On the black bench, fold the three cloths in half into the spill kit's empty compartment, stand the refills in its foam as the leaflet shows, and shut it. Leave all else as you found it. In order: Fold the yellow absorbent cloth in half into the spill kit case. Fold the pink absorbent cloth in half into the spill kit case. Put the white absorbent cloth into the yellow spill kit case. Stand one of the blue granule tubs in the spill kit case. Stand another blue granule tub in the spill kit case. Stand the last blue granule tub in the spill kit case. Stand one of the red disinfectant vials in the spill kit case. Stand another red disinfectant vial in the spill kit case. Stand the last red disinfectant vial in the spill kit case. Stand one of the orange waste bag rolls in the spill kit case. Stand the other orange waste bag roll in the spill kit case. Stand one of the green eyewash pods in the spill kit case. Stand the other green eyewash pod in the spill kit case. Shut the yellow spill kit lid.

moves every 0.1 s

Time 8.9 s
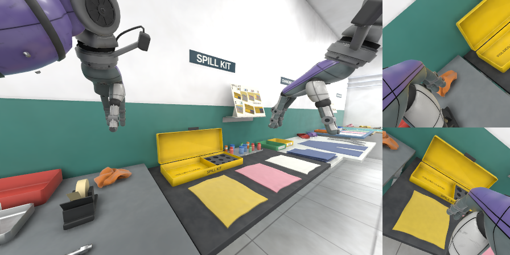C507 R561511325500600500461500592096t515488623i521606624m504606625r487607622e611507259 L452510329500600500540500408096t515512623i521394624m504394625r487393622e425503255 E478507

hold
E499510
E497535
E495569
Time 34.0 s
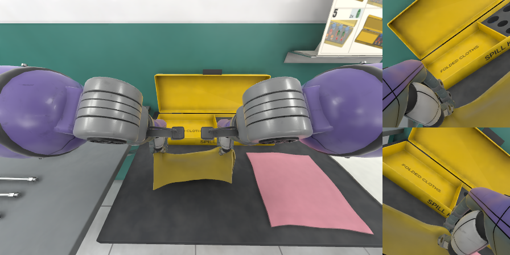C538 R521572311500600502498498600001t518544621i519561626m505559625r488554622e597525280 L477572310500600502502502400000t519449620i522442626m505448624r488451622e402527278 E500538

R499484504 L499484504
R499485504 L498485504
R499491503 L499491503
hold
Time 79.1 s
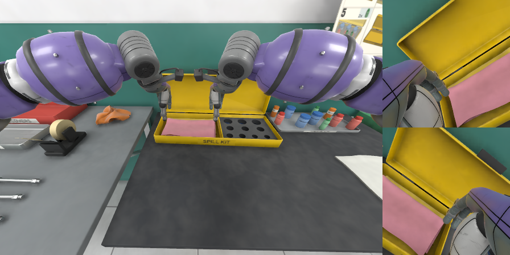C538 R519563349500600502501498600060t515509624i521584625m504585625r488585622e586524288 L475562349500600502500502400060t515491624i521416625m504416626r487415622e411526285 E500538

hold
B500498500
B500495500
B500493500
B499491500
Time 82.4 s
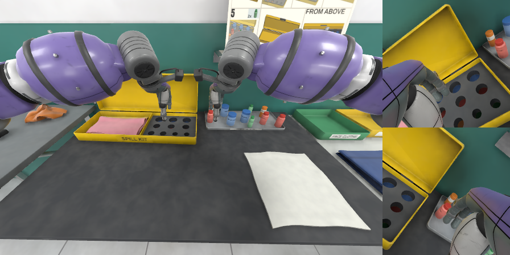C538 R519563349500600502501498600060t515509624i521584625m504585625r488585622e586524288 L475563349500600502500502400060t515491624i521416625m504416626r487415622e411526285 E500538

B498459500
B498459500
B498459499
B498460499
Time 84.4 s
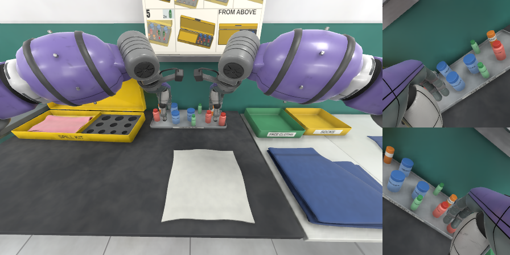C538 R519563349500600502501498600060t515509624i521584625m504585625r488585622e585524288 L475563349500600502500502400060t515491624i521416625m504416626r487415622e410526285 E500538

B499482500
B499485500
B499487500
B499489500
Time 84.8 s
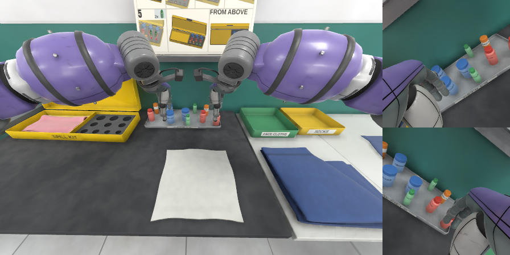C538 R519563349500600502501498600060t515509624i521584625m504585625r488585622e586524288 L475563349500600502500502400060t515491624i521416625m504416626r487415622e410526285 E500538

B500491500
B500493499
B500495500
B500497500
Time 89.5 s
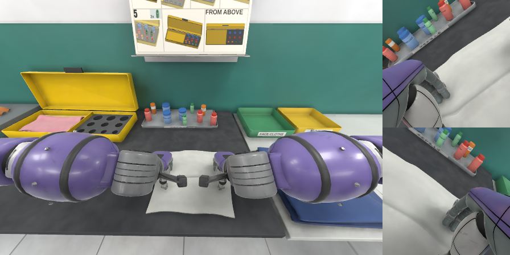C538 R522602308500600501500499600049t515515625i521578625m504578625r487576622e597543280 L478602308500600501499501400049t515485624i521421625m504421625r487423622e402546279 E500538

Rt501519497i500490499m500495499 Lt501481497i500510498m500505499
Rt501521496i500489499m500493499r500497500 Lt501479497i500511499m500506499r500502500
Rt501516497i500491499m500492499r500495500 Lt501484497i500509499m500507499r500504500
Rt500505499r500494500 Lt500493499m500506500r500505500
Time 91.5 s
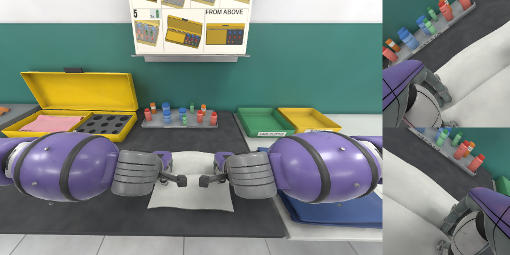C538 R522602308500600502500498600013t516536622i521561624m504567625r487564622e597543280 L478602308500600502499502400030t515475624i521430625m504430625r487430621e402546278 E500538

Rt500496502 Lt500496500i500501500m500502499r500504500
Rt500496501i500502500r500497500 Lt501488498i499505499m500503499r500504500
Rt499497501r500497500 Lt501481495i499509498m500505499
Ri500501501m500498500 Li500509498m500506499r500502500
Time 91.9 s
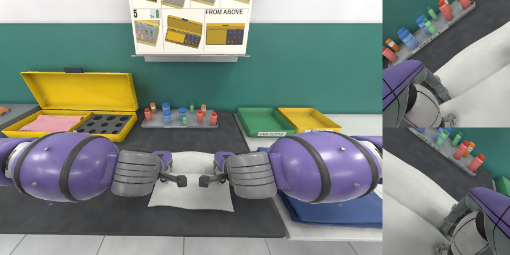C538 R522602308500600502500498600016t515533623i521562624m504565625r487560622e597543280 L478602308500600501499501400012t516461621i521437624m504433624r487434621e402546278 E500538

Rt500498501i500501501 Lt501490497i500507499m500506499r500502500
Rt500497501i500501501m500499500r500501500 Lt500497499r500503500
Rm500499500r500503500 Lt500496499i500504499m500504499r500503500
Ri500502500r500505500 Li500505499r500503500
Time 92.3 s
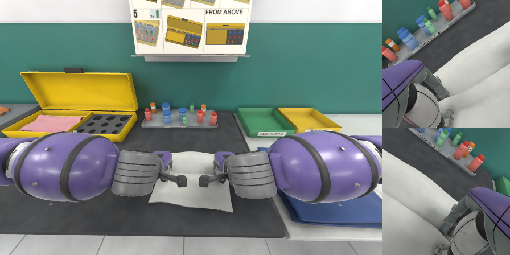C538 R522602308500600502500498600018t515531624i521562625m504565625r487562622e597543280 L478602308500600501499501400005t516458620i521439624m504437624r487438621e402546278 E500538

Rt500500501i500500501m500497500r500502500 Lt500495499m500503500
Rt500503500i500498500m500499500r500496500 Lt501493498i500506499m500503500r500502500
Rt501511497i500493498m500496499 Lt501492497i500507498m500504499r500502500
Rt501516495i500490497m500494498r500495500 Lt500494498m500503499r500502500
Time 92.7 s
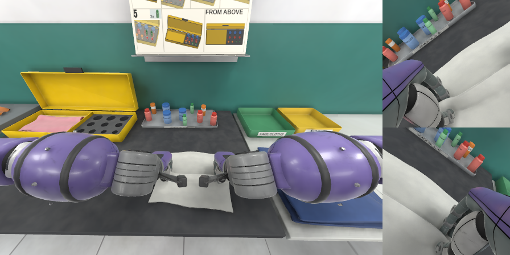C538 R522602308500600502500498600009t516537623i521558624m504564625r487560622e597543280 L478602308500600501499501400003t516458621i521439624m504440624r487440621e402546278 E500538

Lt500493498m500503500r500502500
Rt501512495i499493497m500495498 Lt500492497i499508498m500503500
Rt501513495i499492497m500494498r500498499 Lt501491497
Lt501490497i499509498m500504499r500501500
Lt501490496i500509497
Rt501513495 Lt501489496i500510497m501504499r500502500
hold
Rr500499500
Ri500491497 Lm500505498r500501500
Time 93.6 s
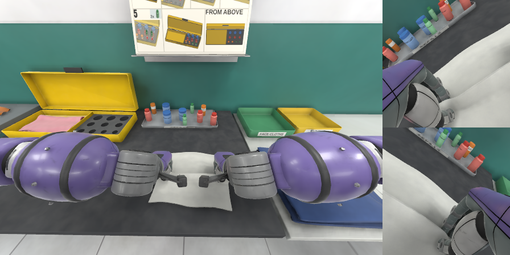C538 R522602308500600502500498600005t516539622i521557624m504562625r487556622e597543280 L478602308500600502499502400002t517457622i521440625m504441625r487444621e402546278 E500538

Lt501488495
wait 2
R500496500 L500497500
R500492500 L500492500
R500489500r500499500 L500489500i499511496
R500488500t501514495m501495499 L500489500
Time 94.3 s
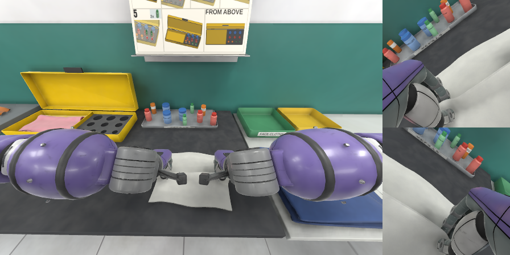C538 R522600308500600501501499600005t516539622i521557624m504561624r487556622e597542280 L478599308500600501499501400002t517457622i521440625m504442625r487445621e402544279 E500538

R500488500 L500488500
R500489500 L500488500
R500487501i500490497m500495498r500499500 L500486502
R500484503 L499485503
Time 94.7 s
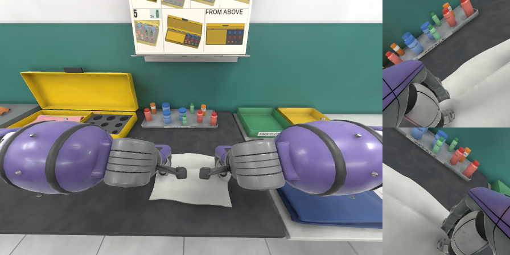C538 R522594308500600502500498600004t516540623i521557625m504560625r487555622e597539281 L478594308500600501499501400002t516457622i521440625m504442625r487445621e402541279 E500538

R500483504 L499483503
R500484503t501515494m500494498r500499500 L500484503
R500483503 L500483504
R500483503 L500483504
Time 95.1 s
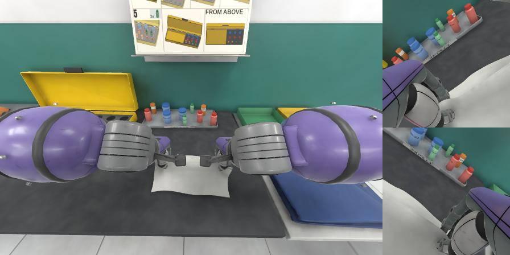C538 R522586309500600502500498600004t516539623i522557625m504560625r487554622e598535281 L478586310500600501499501400002t516457622i521440625m504442625r487445621e402537279 E500538

R500483505i499490496 L500483505
R500483507t501516494 L500483506
R500483507 L499483508
R500483507500501500500 L499483508
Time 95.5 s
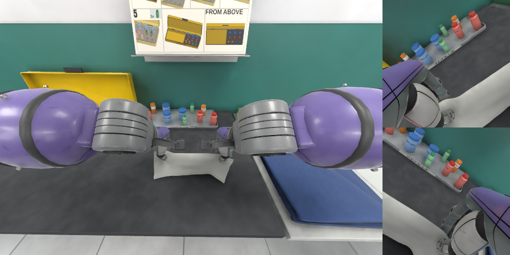C538 R522579312500600501501499600004t516539623i521557625m504560625r487554622e597531281 L478579312500600501499501400002t516457622i521440625m504442625r487445621e402533279 E500538

R499482507 L500482508500501500500
R499483507e497488501 L500483508
R500483507 L499483508e499489499
R500483507 L499483508e500487499
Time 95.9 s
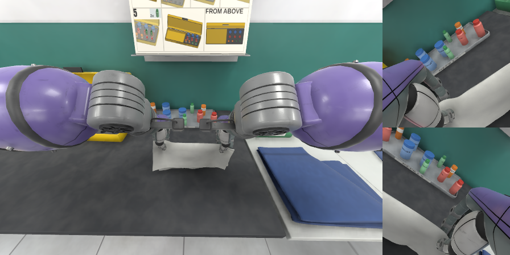C538 R522571315500600502501498600004t516539623i521557625m504560625r487554622e597526281 L478571316500600501498501400002t516457622i521440625m504442625r487445621e402529279 E500538

R499484510500501500500 L499484511
R499487513 L499487514500501500500
R499488514 L499488515
R499487514500501500500 L499487515
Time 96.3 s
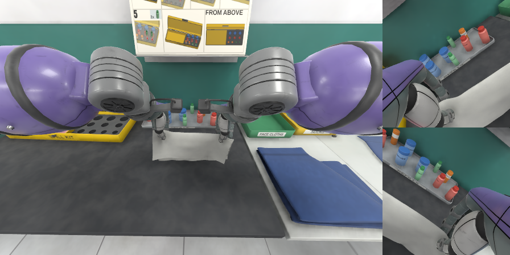C538 R521566319500600501502499600004t516539623i521557625m504560625r487554622e595524282 L477567320500600501498501400002t516457622i521440625m504442625r487445621e403526279 E500538

R499487514 L499487515501501500500
R499488513 L498488515
R499492508 L499493509
L500497503
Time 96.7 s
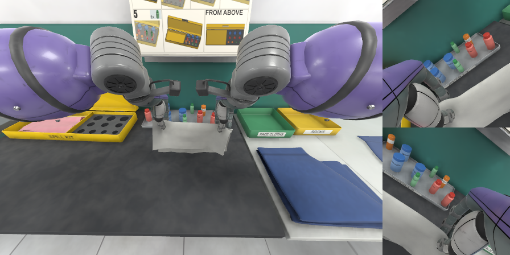C538 R520561325500600501503499600004t516539623i521557625m504560625r487554622e593522282 L477561327500600502497502400001t516457622i521440625m504442625r487445621e403525280 E500538

R500500500
hold
hold
hold
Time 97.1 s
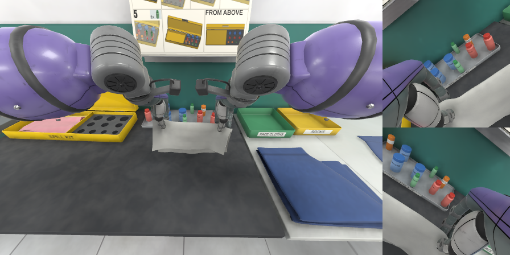C538 R520561325500600502503498600004t516539623i521557625m504560625r487554622e593522283 L477561327500600502497502400001t516457622i521440625m504442625r487445621e403525280 E500538

hold
hold
hold
hold
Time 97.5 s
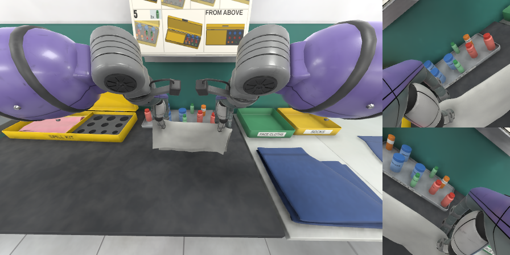C538 R520561325500600502503498600004t516539623i521557625m504560625r487554622e593522283 L477561327500600502497502400001t516457622i521440625m504442625r487445621e403525280 E500538

hold
hold
hold
hold
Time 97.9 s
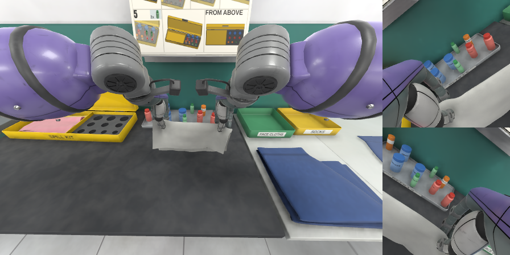C538 R520561325500600502503498600004t516539623i521557625m504560625r487554622e593522283 L477561327500600502497502400001t516457622i521440625m504442625r487445621e403525280 E500538

hold
hold
hold
hold
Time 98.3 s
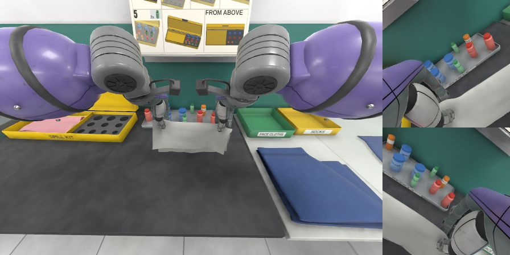C538 R520561325500600502503498600004t516539623i521557625m504560625r487554622e593522283 L477561327500600502497502400001t516457622i521440625m504442625r487445621e403525280 E500538

hold
hold
hold
hold
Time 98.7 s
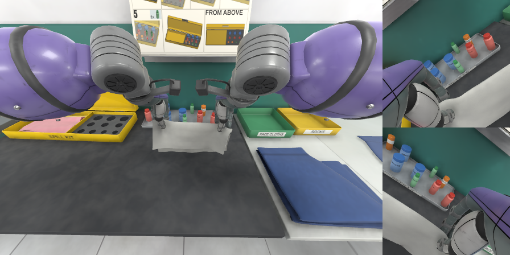C538 R520561325500600502503498600004t516539623i521557625m504560625r487554622e593522283 L477561327500600502497502400001t516457622i521440625m504442625r487445621e403525280 E500538

hold
hold
hold
hold
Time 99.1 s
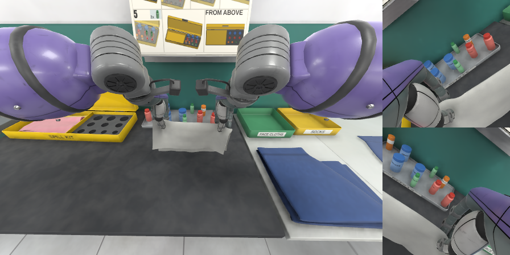C538 R520561325500600502503498600004t516539623i521557625m504560625r487554622e593522283 L477561327500600502497502400001t516457622i521440625m504442625r487445621e403525280 E500538

hold
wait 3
B500501500
B500503500
B500506500
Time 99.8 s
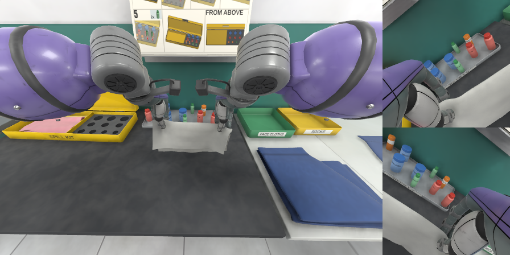C538 R520561325500600502503498600004t516539623i521557625m504560625r487554622e593522283 L477561327500600502497502400001t516457622i521440625m504442625r487445621e403525280 E500538

B500508500
B501510500
B501512500
B501514500
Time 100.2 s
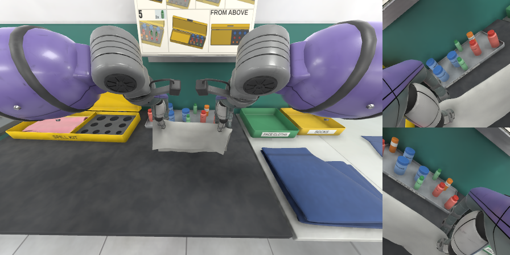C538 R520561325500600502503499600004t516539623i521557625m504560625r487554622e594522282 L477561327500600502497502400001t516457622i521440625m504442625r487445621e404525279 E500538

B500515500
B500517501
B501519501
B501521500
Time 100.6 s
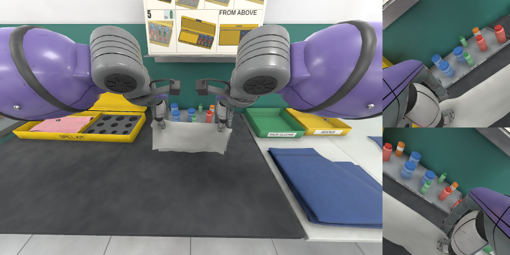C538 R520561325500600502503498600004t516539623i521557625m504560625r487554622e594522283 L477561327500600502497502400001t516457622i521440625m504442625r487445621e404525280 E500538

B501523500
B501524500
B501526500
B501528500
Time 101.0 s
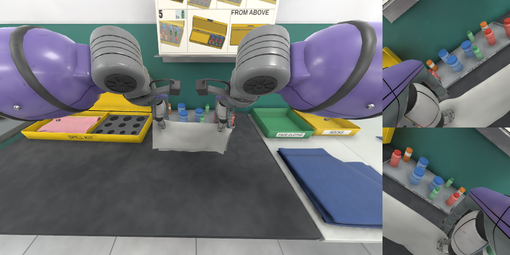C538 R520561325500600502503498600004t516539623i521557625m504560625r487554622e595522283 L477561327500600502497502400001t516457622i521440625m504442625r487445621e405525280 E500538

B501530501
B501531501
B501532500
B502533500
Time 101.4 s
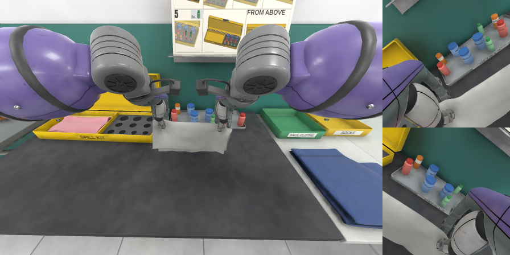C538 R520561325500600502503498600004t516539623i521557625m504560625r487554622e595522283 L477561327500600502497502400001t516457622i521440625m504442625r487445621e405525280 E500538

B502534501
B501535501
B501537500
B501537500
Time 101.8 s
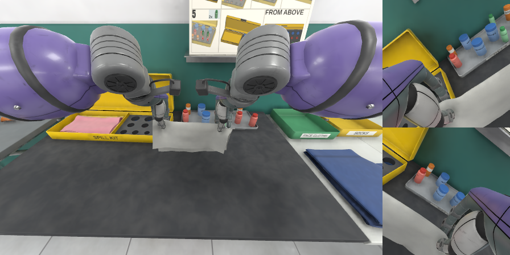C538 R520561325500600502503498600004t516539623i521557625m504560625r487554622e595522283 L477561327500600502497502400001t516457622i521440625m504442625r487445621e405525280 E500538

B502538500
B502538501
B502540501
B501541501
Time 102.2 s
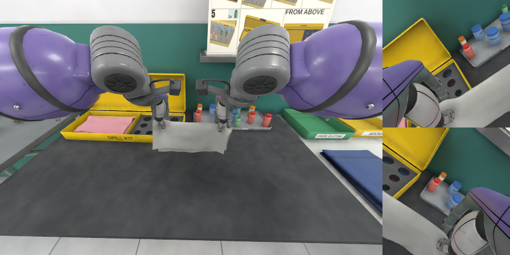C538 R520561325500600502503498600004t516539623i521557625m504560625r487554622e595522282 L477561327500600502497502400001t516457622i521440625m504442625r487445621e405525279 E500538

B501542500
B502542500
B502541500
B502540501
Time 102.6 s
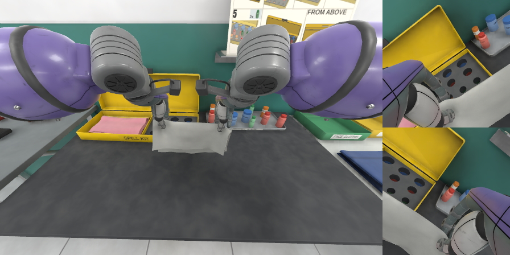C538 R520561325500600501503499600004t516539623i521557625m504560625r487554622e596522282 L477561327500600502497502400001t516457622i521440625m504442625r487445621e406525279 E500538

B501541501
B501541501
B502542500
B502541500
